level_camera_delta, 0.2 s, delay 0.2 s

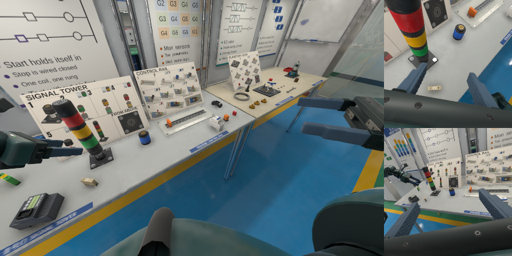R 239 147 223, -86 15 49, 50 4 86, 110. L -367 285 251, 24 74 63, 94 0 -35, 76. Base. Camera 490, 0 64 77, 100 0 0

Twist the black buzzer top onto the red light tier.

R500500500 L501502500499499500500 B500500500
